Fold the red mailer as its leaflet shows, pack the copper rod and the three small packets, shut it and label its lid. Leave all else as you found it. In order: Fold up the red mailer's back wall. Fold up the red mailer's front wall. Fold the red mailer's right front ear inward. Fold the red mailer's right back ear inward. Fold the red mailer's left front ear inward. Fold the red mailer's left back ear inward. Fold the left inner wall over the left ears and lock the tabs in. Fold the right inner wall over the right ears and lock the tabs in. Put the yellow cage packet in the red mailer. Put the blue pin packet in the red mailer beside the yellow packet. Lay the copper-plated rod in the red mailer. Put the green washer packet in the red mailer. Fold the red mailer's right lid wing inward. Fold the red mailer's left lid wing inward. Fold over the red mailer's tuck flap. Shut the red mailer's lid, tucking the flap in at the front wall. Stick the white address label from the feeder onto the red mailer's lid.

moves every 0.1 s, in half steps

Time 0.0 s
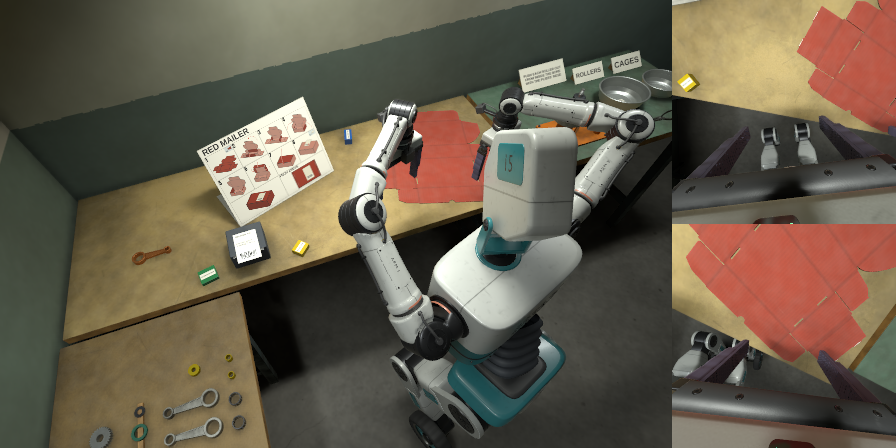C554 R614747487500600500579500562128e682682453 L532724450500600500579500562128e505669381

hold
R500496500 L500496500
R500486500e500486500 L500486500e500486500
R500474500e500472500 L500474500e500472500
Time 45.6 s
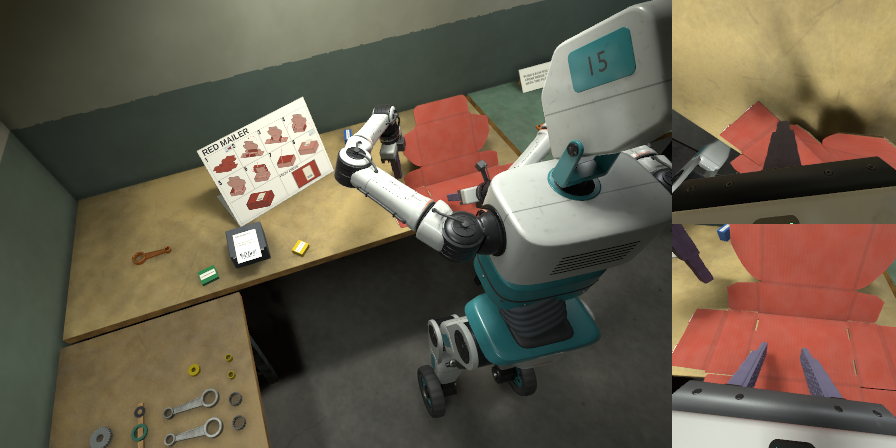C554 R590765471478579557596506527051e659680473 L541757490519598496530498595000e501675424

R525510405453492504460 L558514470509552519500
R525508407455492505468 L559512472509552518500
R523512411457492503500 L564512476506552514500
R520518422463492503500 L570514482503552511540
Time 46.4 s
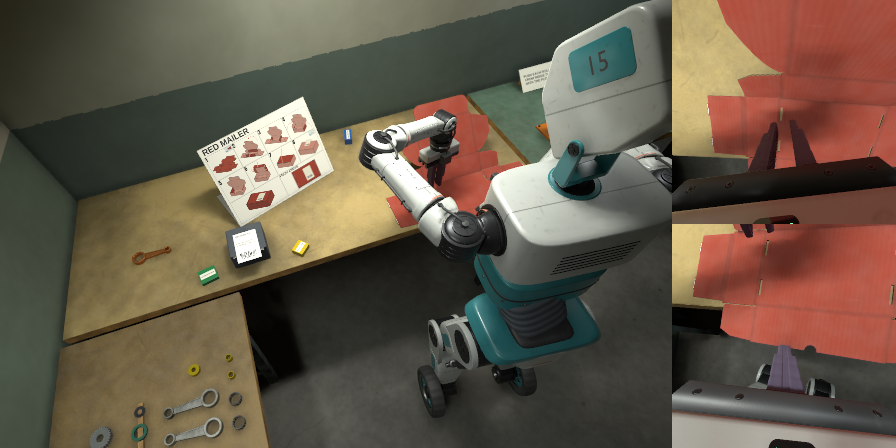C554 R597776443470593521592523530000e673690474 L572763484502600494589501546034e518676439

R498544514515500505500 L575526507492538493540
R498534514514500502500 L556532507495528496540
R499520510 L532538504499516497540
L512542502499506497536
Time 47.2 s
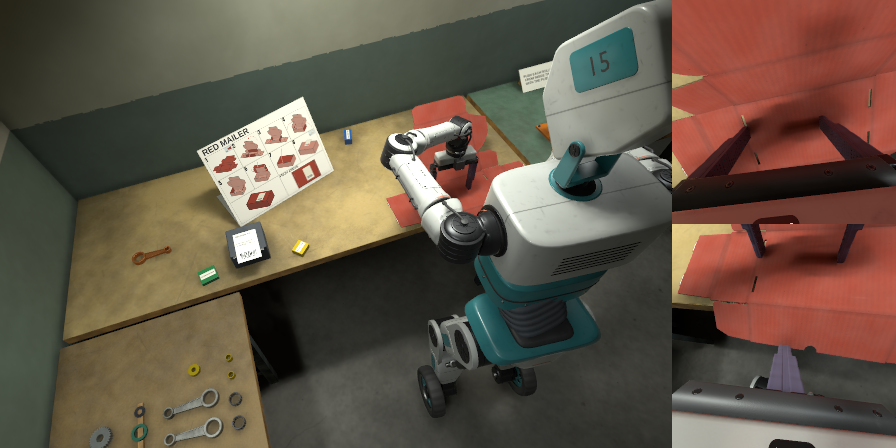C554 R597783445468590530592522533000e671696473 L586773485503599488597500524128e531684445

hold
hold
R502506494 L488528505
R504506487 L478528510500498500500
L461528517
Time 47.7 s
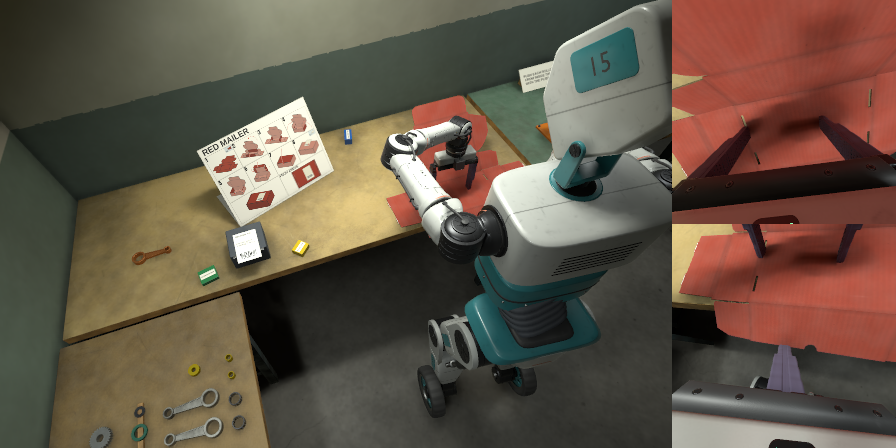C554 R597782444467589531592522533000e670697473 L585773485503599488597500524128e531685445

L449528524
L457528516498498499500
L466526508
L479526502
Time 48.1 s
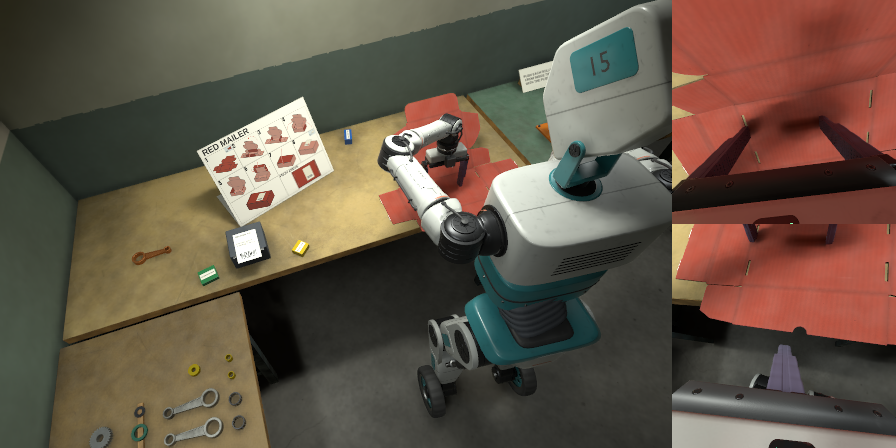C554 R598783443468590530592522533000e670697473 L578774489503599489597500525128e529685444

R499500502 L490526497
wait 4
R499502502
hold
hold
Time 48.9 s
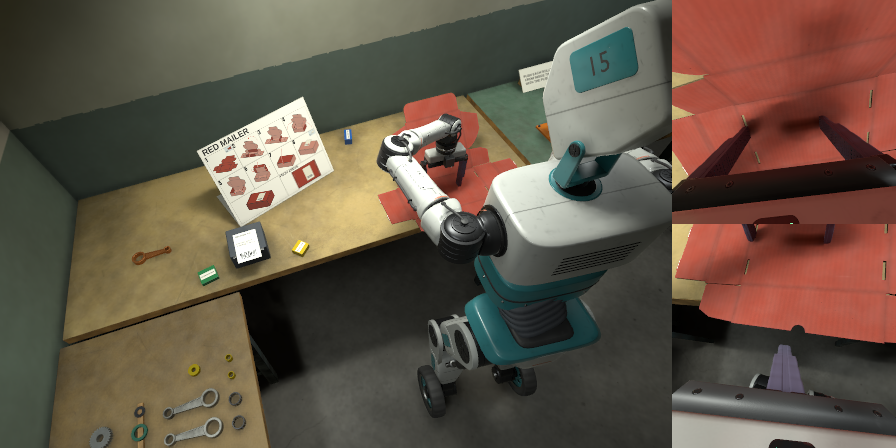C554 R598783443468590529592522533000e670697473 L578774489503599489597500525128e528685443

R492502512500498500500 L494528494
R487502523500494500500 L495530494
R482500530500492500500
R484494533500494500500
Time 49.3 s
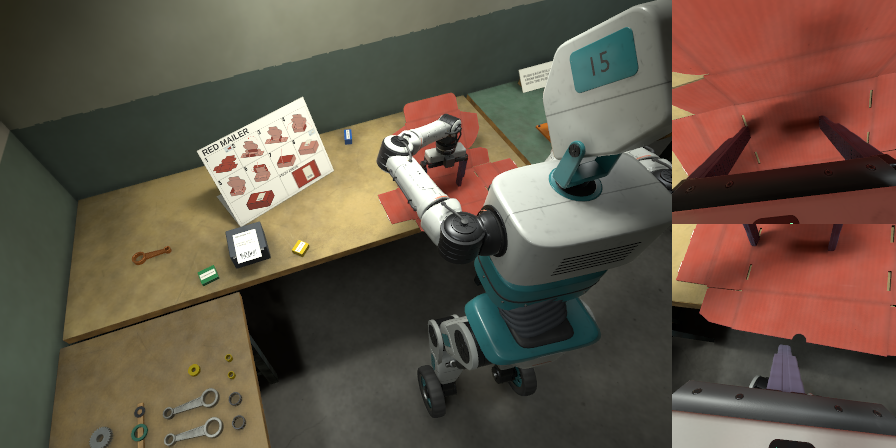C554 R595783447467590529591522536000e671695473 L578774489503599489597500525128e528685443

R488482526498496499500
R492470519
R495456515
R493446521
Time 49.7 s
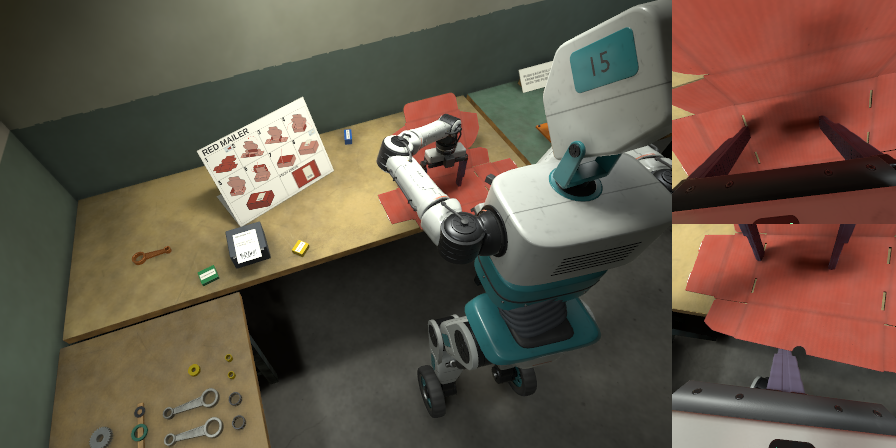C554 R594777450467590527590522537000e673689474 L578774490503599490597500525128e528685443

R489446528e509450505
R487450534e508452502 Le502510501
R485456541504500501500e508458500
R485462550508500502500
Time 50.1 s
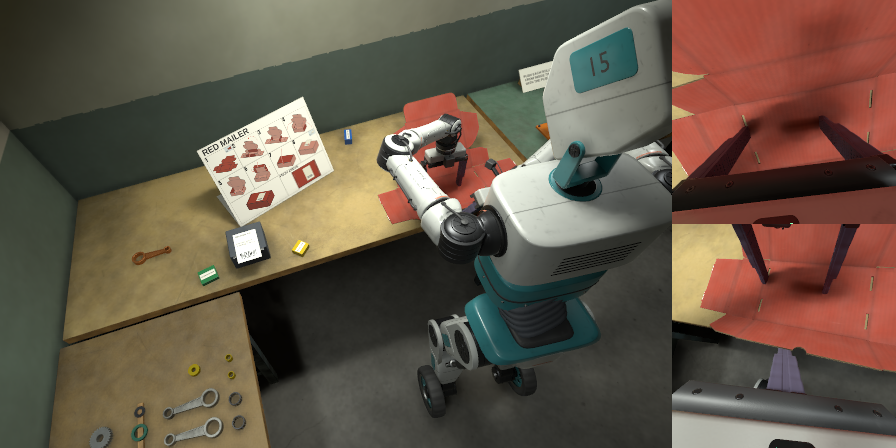C554 R592766456467590527590522538000e674679475 L578774490503599490597500525128e528684444

R482474557515500507500
R480488563520500508500
R480504565525502508500
R480516563527502508500
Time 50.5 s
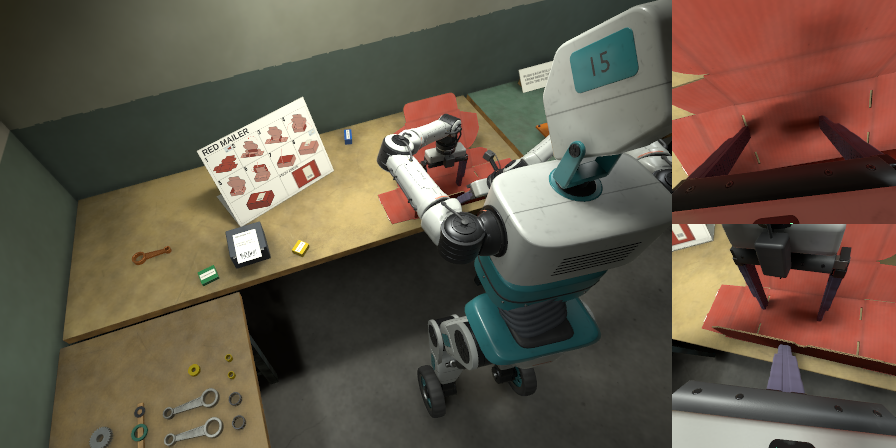C554 R588763467462584539589521541000e675678475 L578774490503599490597500525128e528684444

R484524552525500508500
R494524538517500505500
R515508519504502501500
R541492504493502496500
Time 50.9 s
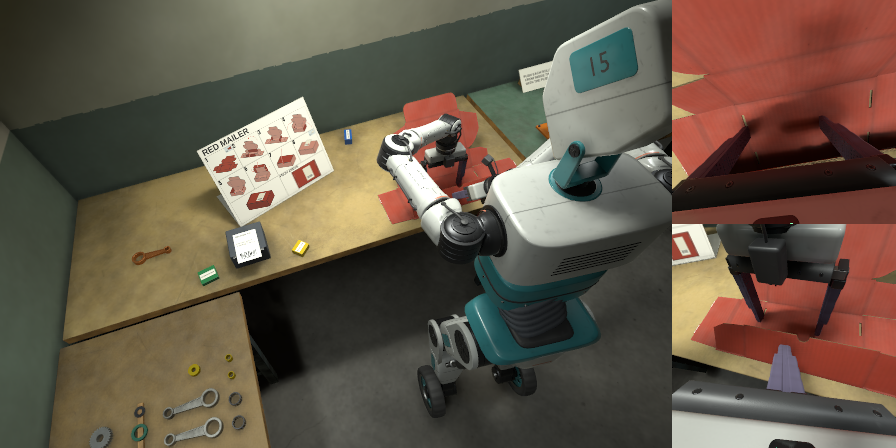C554 R587766474459578548588520543000e675682475 L578774490503599490597500525128e528684444

R567486494483502493500 L494530492
R583486490479502493500
R588490492477500493500
R592496493478500491500e594456475
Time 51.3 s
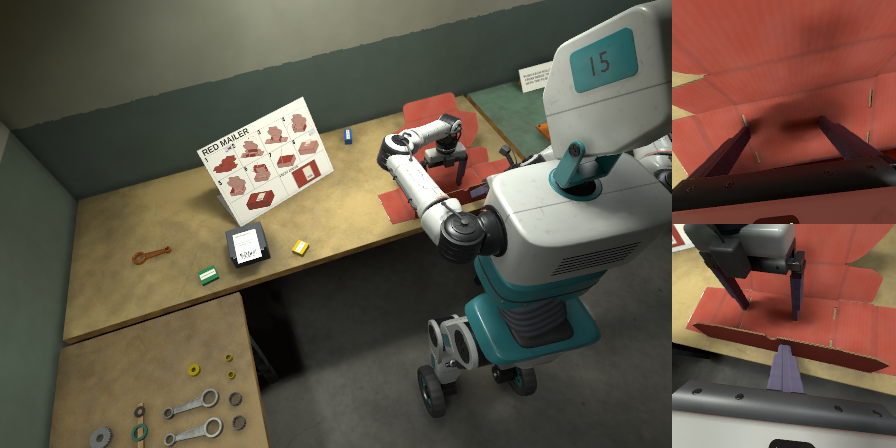C554 R604762472462585537589522540000e693674473 L578774490503599490597500526128e528684444

R594504496474502490500
R591512497472502489500
R589522496469500491500e581488460
R585530495468500490500e573510462
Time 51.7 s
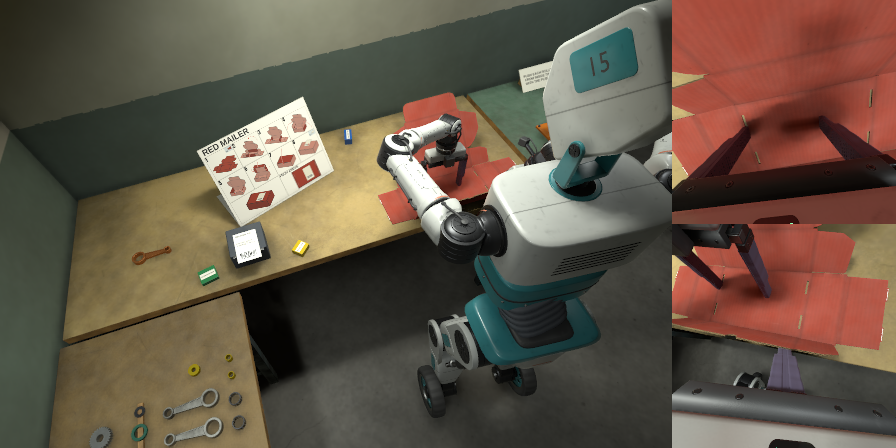C554 R621764471468592522590523536000e712668465 L578774490503599490597500526127e528684444

R570528497470500489500e558526470
R554524496476500490500e538528478
R530514499487500496500
R510506501
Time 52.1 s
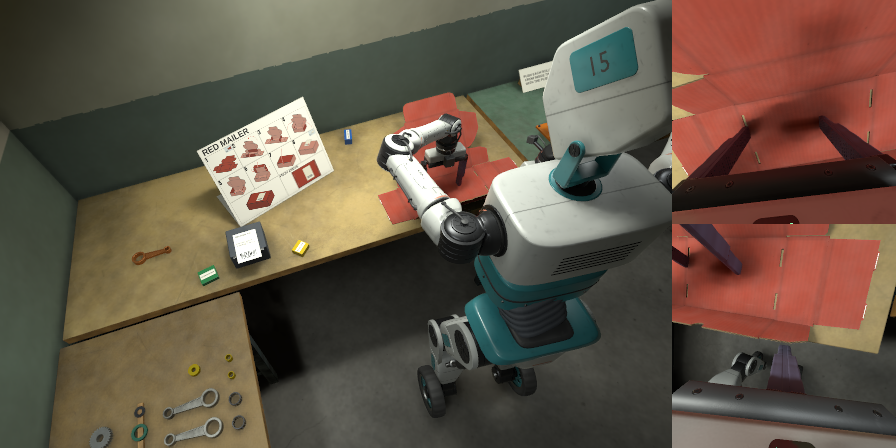C554 R635769470473596503592525531000e721673459 L578774490503599490597500526127e528684444

hold
hold
hold
hold
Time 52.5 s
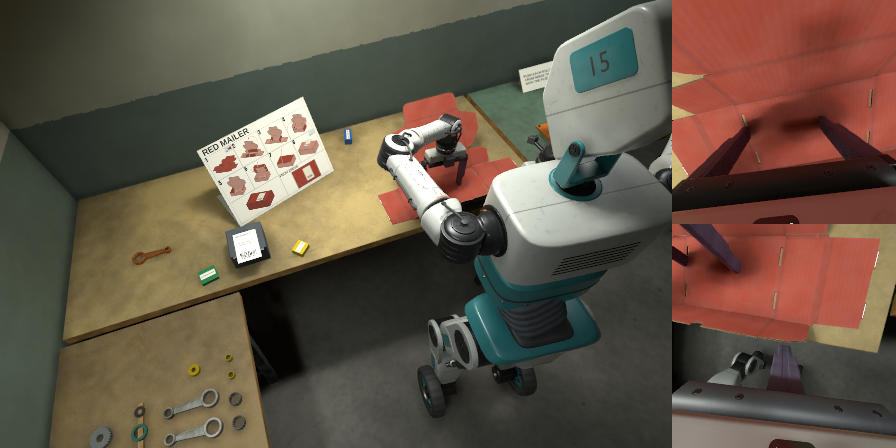C554 R636769469473596503592524531000e721673459 L578774490503599490597500526127e528684444

R502494521498498499500
R506490535
R504494528
hold
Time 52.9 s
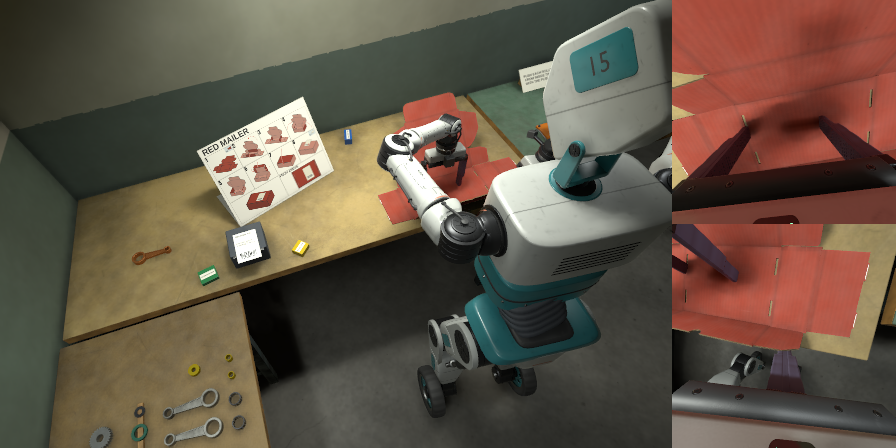C554 R637767474473596502592525532000e722672459 L578774490503599490597500526127e528684444

hold
R499500502
R498500506501500498500
R496490528
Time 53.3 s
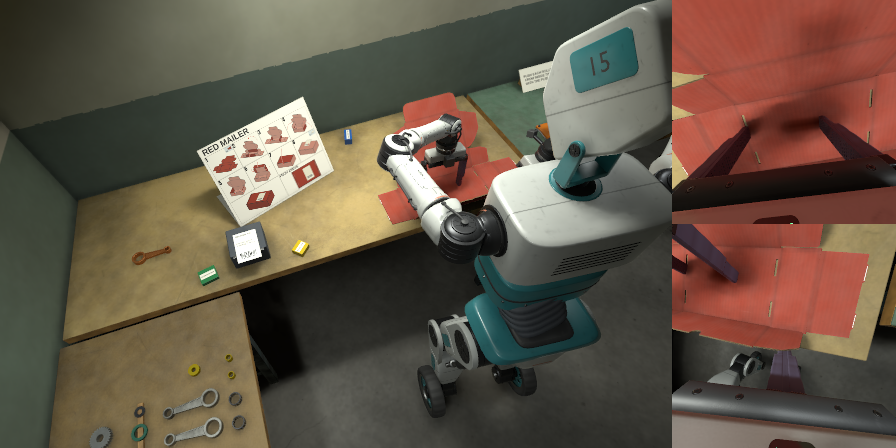C554 R637767474474597502592524532000e721672459 L578774490503599490597500526127e528684444

R488480553501498496500
R475478561
R458482554499500502500
R443490543497500510500
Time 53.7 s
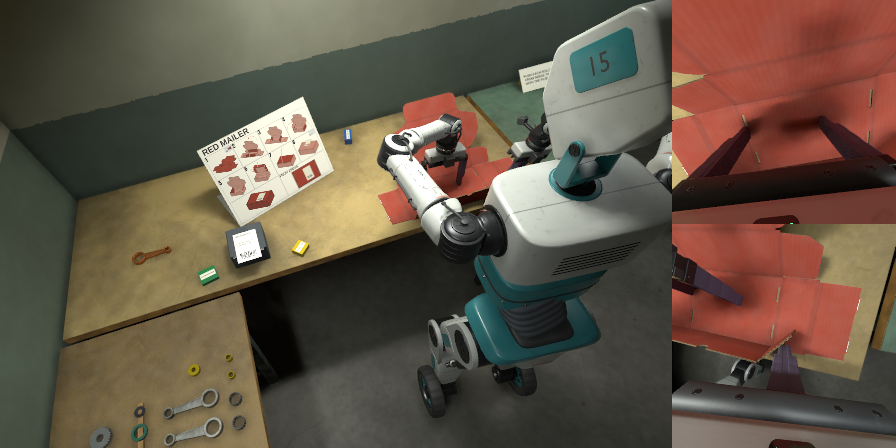C554 R631763485475597502592523533000e715671463 L578774490503599490597500526127e528684444

R434500532495498517500
R429510513493498523500e479522514
R428514495492498525500
R436518472494498527500
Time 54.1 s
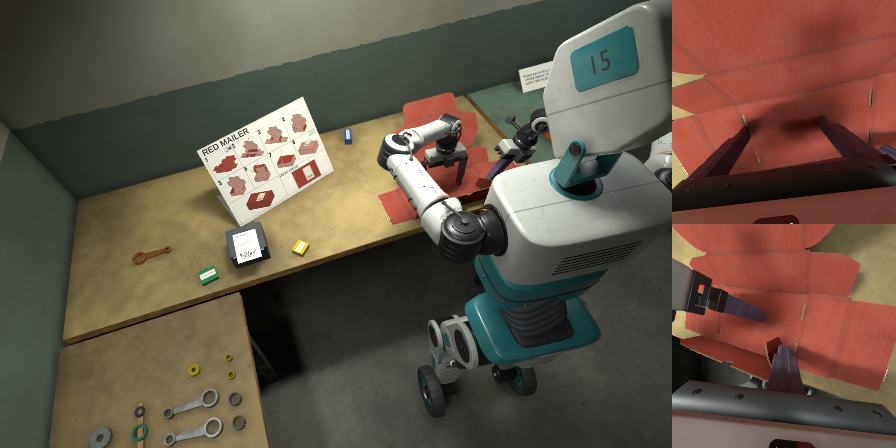C554 R615764487458591496585541533000e709676467 L578774490503599490597500526127e528684444

R449522455492498527500
R469520453493498521500
R483516466496498513500
R503502503500500500500
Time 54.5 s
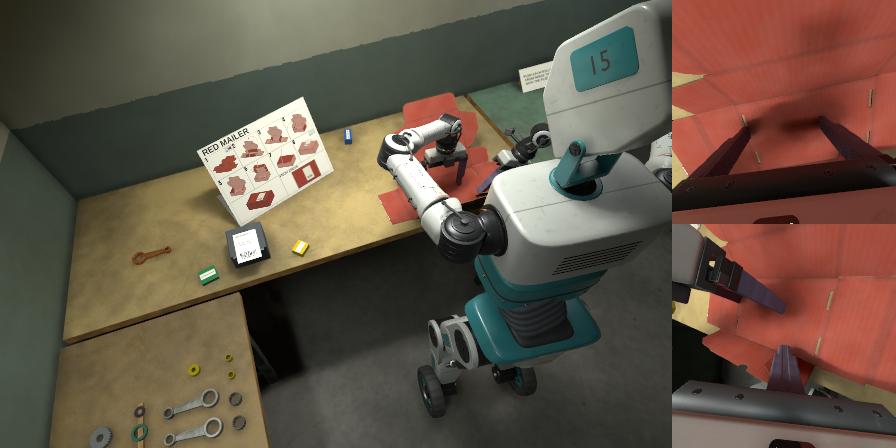C554 R609767479447584492579552532000e712682466 L578774490503599490597500526127e528684444

R524488543505502483500
R550478562509504471500
R568478563511504464500e484448505
R574482571511504464500e482452505
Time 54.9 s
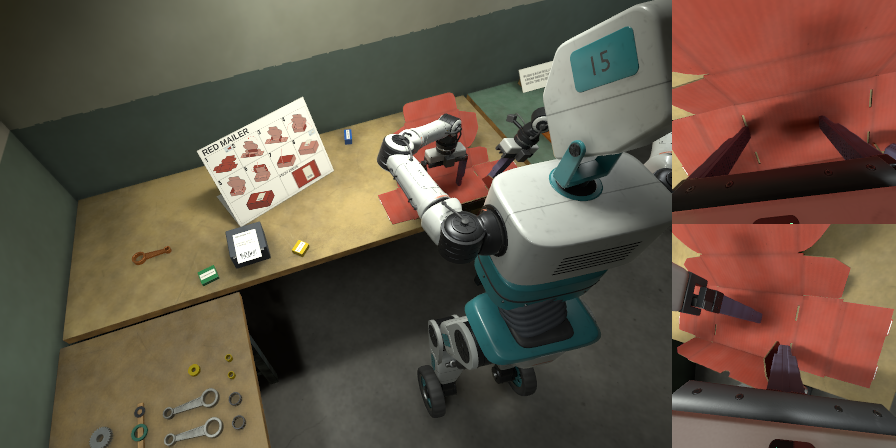C554 R621763491466594500589532533000e710675467 L578774490503599490597500526127e528684444

R567488580511504466500e477468507
R552498589511504472500e469482511
R536506599513504479500e462492515
R527510603514502481500e457498516
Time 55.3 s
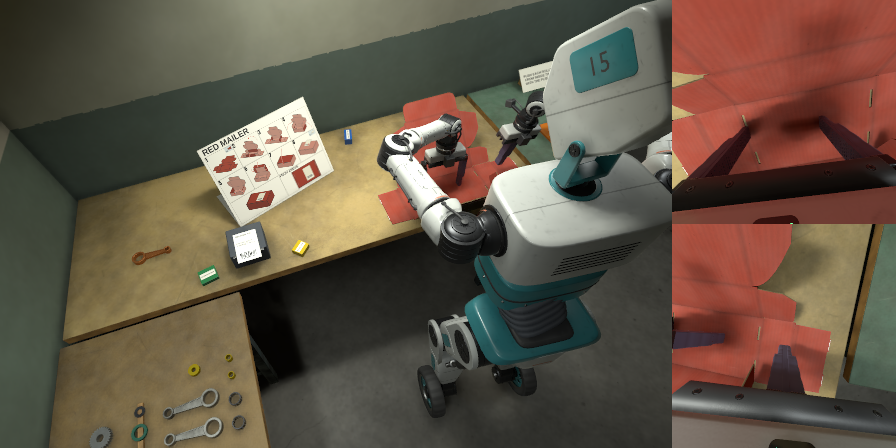C554 R631762511485598509594512532000e704670469 L578774490503599490597500526127e528684444

R520512603514502483500
R507516600510502488500
R491520598
R471524585501500504500
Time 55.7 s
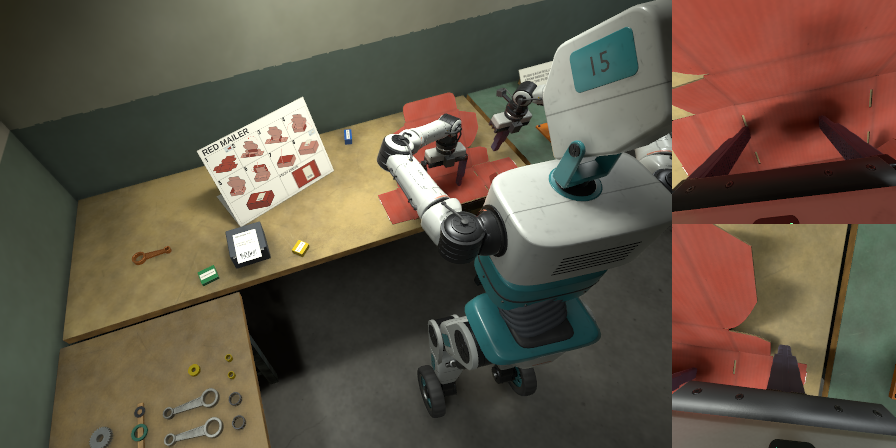C554 R632765532491599514595504532000e691674473 L578774490503599490597500526127e528684444

R456524568498498514500
R444522533494496525500
R440518496492494531500
R459512464492496520500
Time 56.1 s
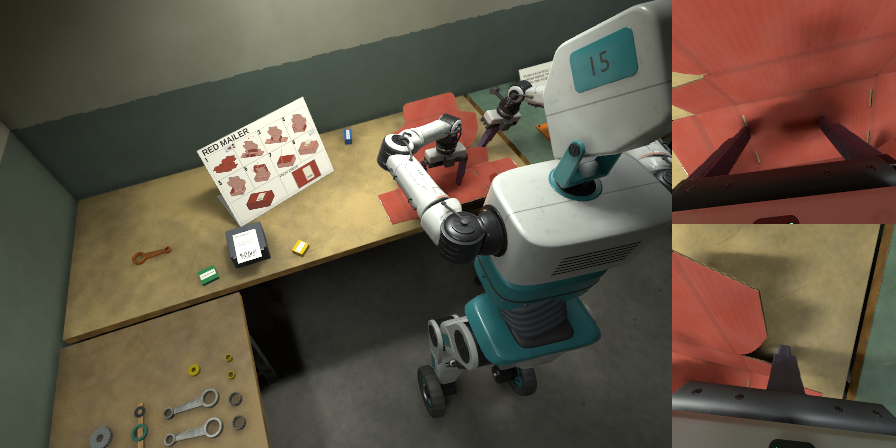C554 R621769536474596508591522534000e684684474 L578774490503599490597500526127e528684444

R484504449494498506500
R499488443496500499500
R501482435495500496500
R495478436e531464493
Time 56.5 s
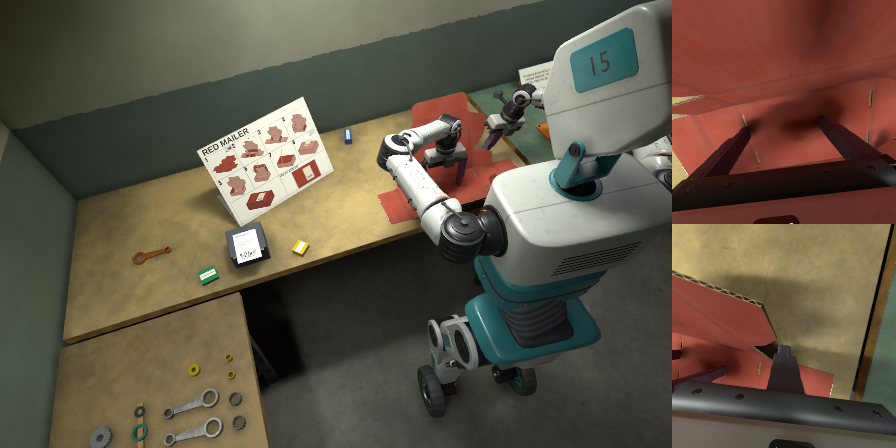C554 R621765525474596506592522533000e692680473 L578774489503599489597500525127e528684443

R486472443497500503500e530468492
R473478446495498509500e528480490
R462488448493496517500
R449500455492496520500
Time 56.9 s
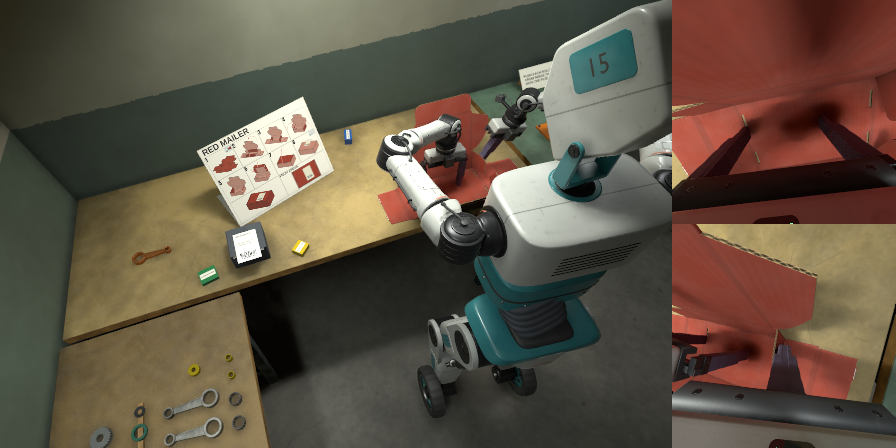C554 R616760513468595504590529534000e698676471 L578774489503599489597500525127e528684443

R439510466491496522500
R434522484490496524500
R434530503490496526500
R447534515493496523500
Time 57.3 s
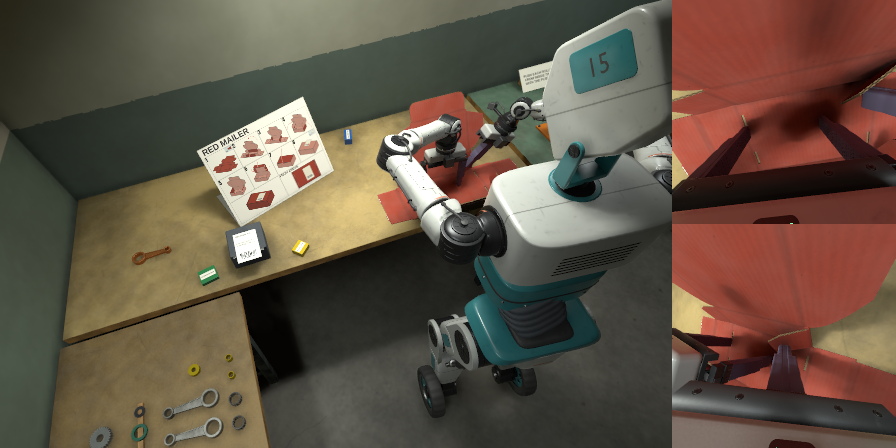C554 R602764508451587497582547534000e696684472 L578774489503599489597500525127e528684443

R467528519495498515500
R505504506501500498500
R542478492505504483500
R576464492509506469500e531424495 Le502516501
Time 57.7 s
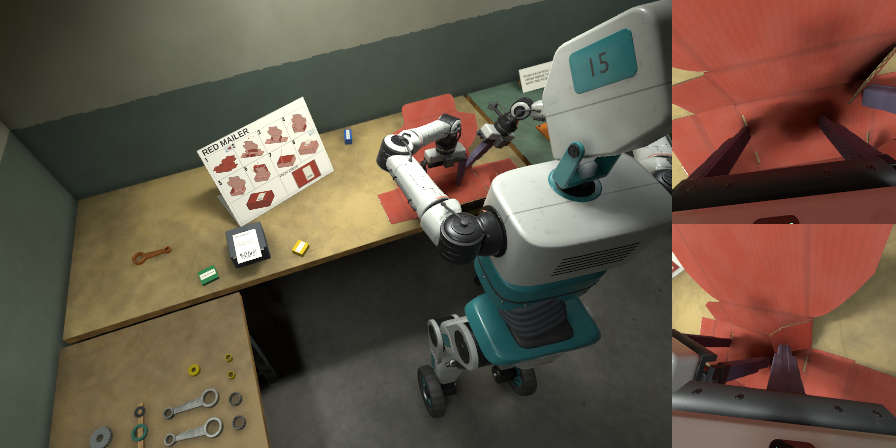C554 R603764509451587497582547534000e696685472 L578774489503599489597500525127e528684444

R592464495509504463500e526418491
R586468493507504464500e518432491
R569474486501504469500e511450491
R541486490500502481500e506478495
